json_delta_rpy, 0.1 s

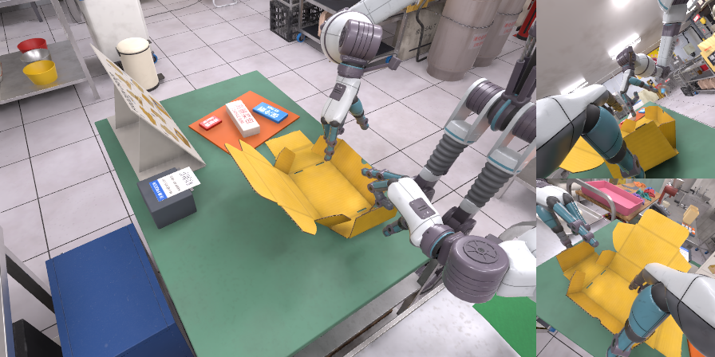R 526 -107 131, -25 15 -96, 96 13 -23, 86, tips 21 -14 152, 22 129 153, 8 54 93. L 606 98 132, -5 -66 -75, 5 75 -66, 86, tips 21 14 152, 22 -129 153, 8 -54 93. Base. Camera 1068 398 731, -35 -60 -72, -86 52 -1

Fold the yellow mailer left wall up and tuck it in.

{"right": {"position": {"x": 1.2, "y": 3.3, "z": -11.8}, "rotation": {"roll": 0.0, "pitch": 0.9, "yaw": -1.0}}}
